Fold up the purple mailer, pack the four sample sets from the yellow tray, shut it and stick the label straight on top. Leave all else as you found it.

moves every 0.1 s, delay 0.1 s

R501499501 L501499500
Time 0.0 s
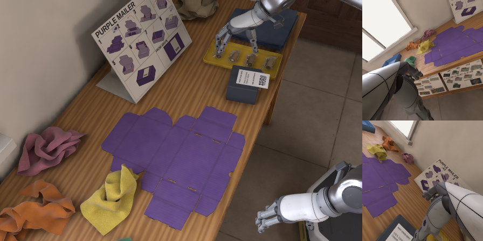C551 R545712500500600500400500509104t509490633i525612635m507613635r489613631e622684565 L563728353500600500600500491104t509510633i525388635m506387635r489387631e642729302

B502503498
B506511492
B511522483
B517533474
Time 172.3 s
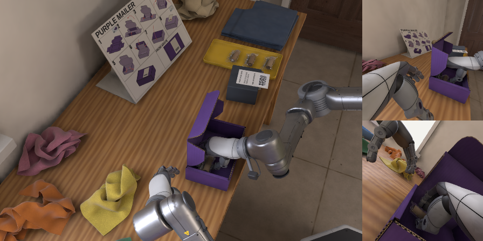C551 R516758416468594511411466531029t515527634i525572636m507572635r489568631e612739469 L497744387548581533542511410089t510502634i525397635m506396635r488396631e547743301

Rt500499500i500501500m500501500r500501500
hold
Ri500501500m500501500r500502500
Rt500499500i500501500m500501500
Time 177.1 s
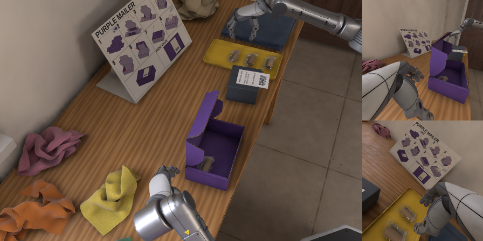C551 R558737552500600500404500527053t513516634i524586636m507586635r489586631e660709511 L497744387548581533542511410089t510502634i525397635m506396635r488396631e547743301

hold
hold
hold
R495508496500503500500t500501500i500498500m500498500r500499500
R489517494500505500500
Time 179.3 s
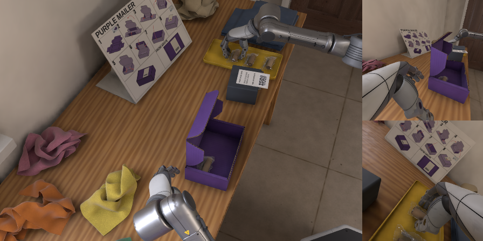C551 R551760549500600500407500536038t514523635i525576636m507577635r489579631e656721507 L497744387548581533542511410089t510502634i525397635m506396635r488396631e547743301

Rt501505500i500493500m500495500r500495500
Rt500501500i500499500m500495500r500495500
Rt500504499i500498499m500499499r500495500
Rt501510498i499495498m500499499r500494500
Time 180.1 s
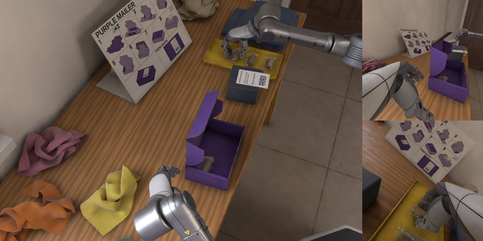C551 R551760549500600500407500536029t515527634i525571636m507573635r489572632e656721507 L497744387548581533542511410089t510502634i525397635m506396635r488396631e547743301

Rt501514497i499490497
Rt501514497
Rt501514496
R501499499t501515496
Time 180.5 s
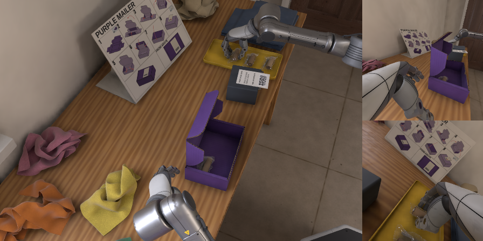C551 R551760549500600500407500536028t515527634i525571636m506572635r489571632e656721507 L497744387548581533542511410089t510502634i525397635m506396635r488396631e547743301

Rt501515497
Rt501515497
Rt500514497
Rt500515497
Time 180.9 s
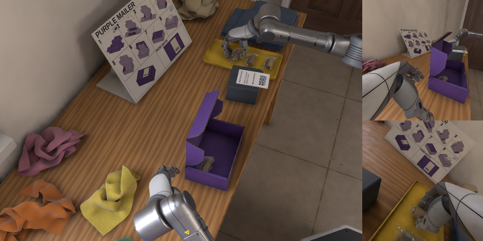C551 R551760549500600500407500536029t515527634i525571635m506572635r489571632e656721507 L497744387548581533542511410089t510502634i525397635m506396635r488396631e547743301

R501499499t500515497
Rt500515497
Rt500515497
Rt500515497
Rt500515496
Rt500515496
Rt500515496
Rt500515497
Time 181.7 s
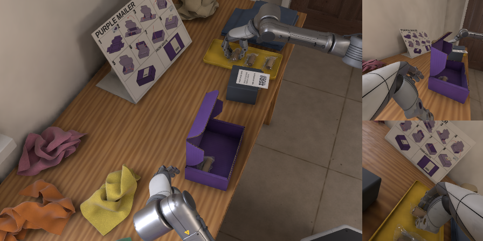C551 R551760549500600500407500536028t515527634i525571635m506572635r489571632e656721507 L497744387548581533542511410089t510502634i525397635m506396635r488396631e547743301

Rt500514497
Rt500514497
Rt500515497
R501498499t500515497
Rt499515497
Rt499515497
Rt499515497
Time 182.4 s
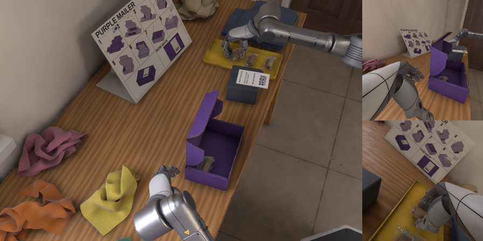C551 R551759549500600500407500536029t515527634i525571635m506572635r489571631e656721507 L497744387548581533542511410089t510502634i525397635m506396635r488396631e547743301

Rt499515496
Rt499515496m501496498
Rt499515496r500497499
Rt499514497
Rt499514497
Rt499515497m499497499
Rt499515497
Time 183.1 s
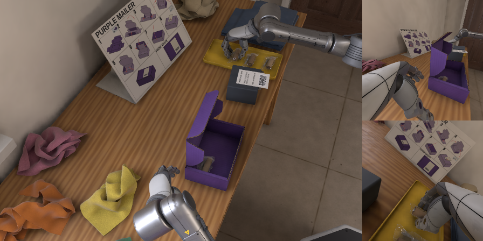C551 R551759549500600500407500536028t515527634i525571635m507572635r489571631e656721507 L497744387548581533542511410089t510502634i525397635m506396635r488396631e547743301

Rt499515497
R501498499t499515497
Rt499515497
Rt499515496
Rt499515496
Rt499515496
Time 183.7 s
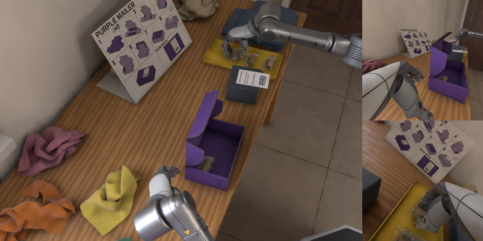C551 R552759549500600500407500536029t515527634i525571635m506572635r489570631e656721507 L497744387548581533542511410089t510502634i525397635m506396635r488396631e547743301

R501489499t498514497
R501471499t498514497e497485504
R501457496t498514497e497479506
R501454491t498514497
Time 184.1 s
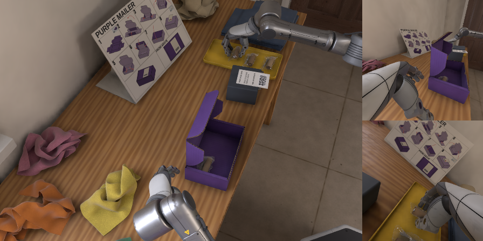C551 R552755549500600500407500536028t515527634i525571635m506572635r489570631e656719508 L497744387548581533542511410089t510502634i525397635m506396635r488396631e547743301

R502464480500500501500t498514497
R503476467t498514497
R505488454500500502500t498514497
R506493447t498514497
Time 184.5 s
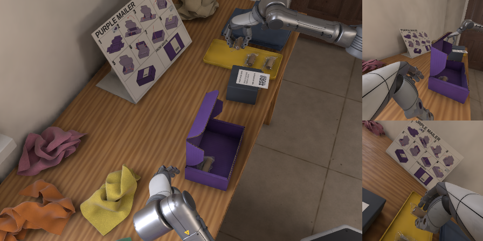C551 R552741544499600501407499536028t515527634i525571635m506572635r489570631e659714510 L497744387548581533542511410089t510502634i525397635m506396635r488396631e547743301

R507495443500499502500t498514497
R506495442501499502500t498514497
R505494442t498514497
R505495442500499501500t498514497
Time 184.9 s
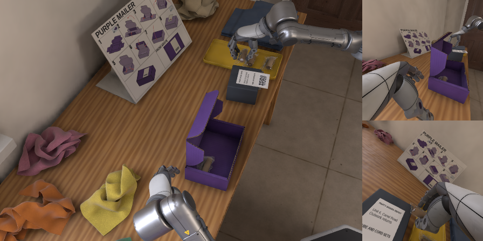C551 R554738520495600502407495536029t515527634i525571635m506572635r489570631e664718510 L497744387548581533542511410089t510502634i525397635m506396635r488396631e547743301

R506495443500499502500t498514497
R506496442500499502500t498514497
R506495442500499502500t498514497
R505495442t497514497
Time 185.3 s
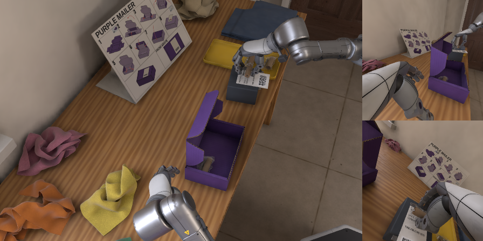C551 R555736497492600503407492535028t515527634i525571635m506572635r489570631e663722508 L497744387548581533542511410089t510502634i525397635m506396635r488396631e547743301

R505495442500500501500t497514497
R503496443500499502500t497514497
R500496443500499502500t497514497e468508486
R495498443501499503500t497514497e463508483
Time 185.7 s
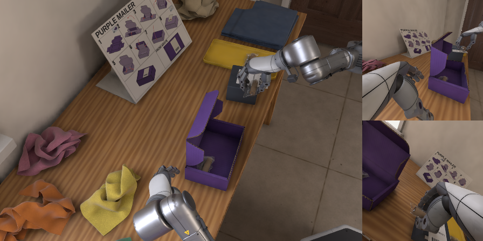C551 R557734474489599504407488535029t515527634i525571635m506572635r489570631e654726505 L497744387548581533542511410089t510502634i525397635m506396635r488396631e547743301

R489498444501500504500t497514497
R485500446501500504500t497514497
R482501447501499504500t497514497
R480503449502499504500t497514497
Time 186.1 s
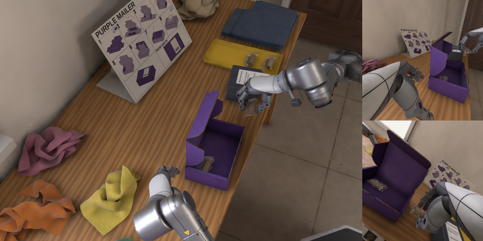C551 R552733452484599506408483534029t515527634i525571635m506572635r489570631e638730497 L497744387548581533542511410089t510502634i525397635m506396635r488396631e547743301

R475506458502500506500t497514497
R469511472503500510500t497514497e480508479
R464518487504500513500t497514497e494511487
R462523499505500515500t497514496e502514492
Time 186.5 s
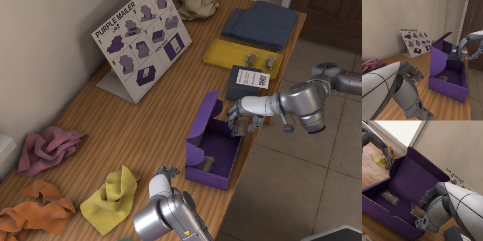C551 R541736435476597509409474533029t515527634i525571635m506572635r489570631e624733485 L497744386548581533542511410089t510502634i525397635m506396635r488396631e547743301

R466529505503499511500t497514496e506516494
R475535507500499503500t497514497e506514495
R483537507498500498500t496514497e505511495
R488534507498500496500t496514497
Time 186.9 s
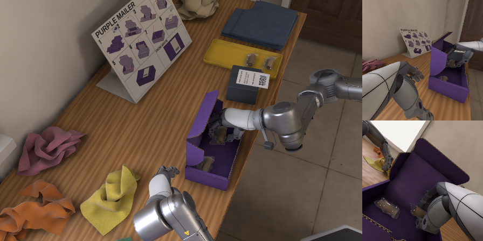C551 R526747435464592514413462531028t515527634i525571635m506572635r489570631e624738482 L497744387548581533542511410089t510502634i525397635m506396635r488396631e547743301

R492525505t496514497
R497512504499500499500t496514497
Rt496514497
Rt496514497
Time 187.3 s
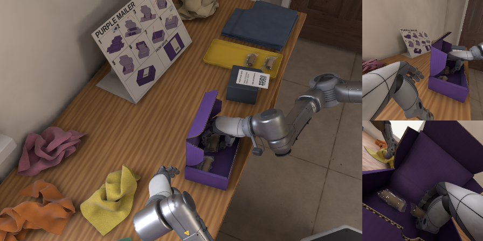C551 R522758437468594512412466532028t515527634i525571635m506572635r489570631e625741481 L497744387548581533542511410089t510502634i525397635m506396635r488396631e547743301

Rt496514496m501497499
Rt496514496
Rt496514496m500497499
R502500501t496514497
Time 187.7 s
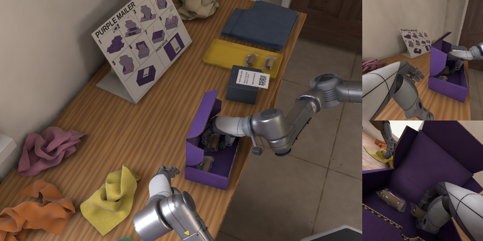C551 R522758437468594512412466532028t515527634i525571635m507572635r489570631e625741481 L497744387548581533542511410089t510502634i525397635m506396635r488396631e547743301

R502500502t496514497
Rt496514497
Rt496514497
Rt496514497
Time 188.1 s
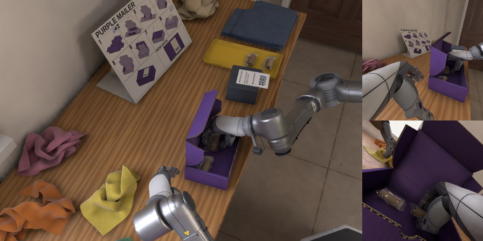C551 R523758437468594512412466532028t515527634i525571635m507572635r489570631e626741481 L497744387548581533542511410089t510502634i525397635m506396635r488396631e547743301

Rt497510498i499493498
Rt499503500i500498500m500499500r500499500
Rt500499500i500501500m500501500r500501500
hold
Rt500499500m500501500r500501500
Rt500498500i500501500m500501500r500502500
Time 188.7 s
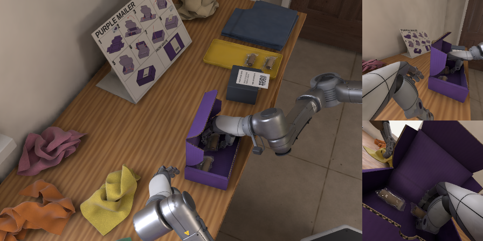C551 R523758437468594512412466532031t515526634i525573636m507573635r489571631e626741481 L497744387548581533542511410089t510502634i525397635m506396635r488396631e547743301

Rt499496500i500503500m500503500r500503500
Rt499495500m500504500r500503500
Rt499495500
Rt499495500m500504500
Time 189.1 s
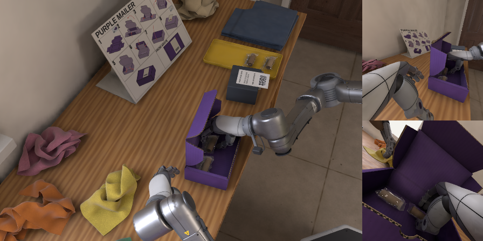C551 R523758437468594512412466532035t514525634i525576636m507576635r489574631e626741481 L497744387548581533542511410089t510502634i525397635m506396635r488396631e547743301

R501497500t499495500m500503499
R506483498501500502500t499495500
R513468496502500505500t499495501i500502500m500503500r500503500
R520459494t500498501i500505500m500503501r500507500e497488508
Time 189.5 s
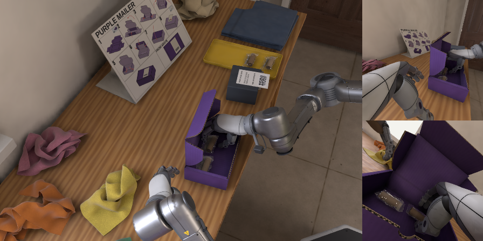C551 R524754437466593512413464532041t514520634i525576636m507579634r489575631e626741481 L497744387548581533542511410089t510502634i525397635m506396635r488396631e547743301

R526459494t500501501e496485508
R535463495498500493500t500502500e495483508
R543470498496500487500e497484508
R542478511495500486500e506486514
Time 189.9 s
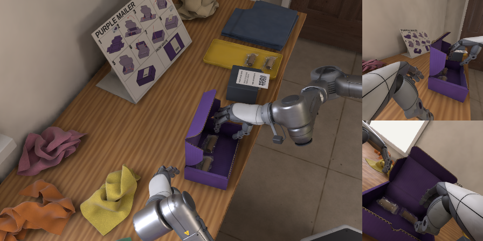C551 R536739434468594511412466532045t513520635i525581636m507581635r489581631e625736484 L497744387548581533542511410089t510502634i525397635m506396635r488396631e547743301

R537486527496500488500
R531492542497500491500
R526495551498500493500
R524497555499500494500
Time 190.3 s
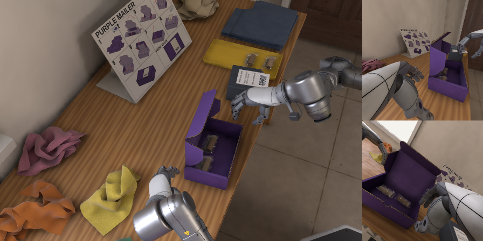C551 R550734446482598506408481534045t514520634i525581636m507581635r489581631e632732492 L497744387548581533542511410089t510502634i525397635m506396635r488396631e547743301

R522498555499500495500i500501500r500501500
R519499556499501496500t499496500i500505500m499504500r500505500e546486525
R516500557499501496500
R513501557499501497500m500503500
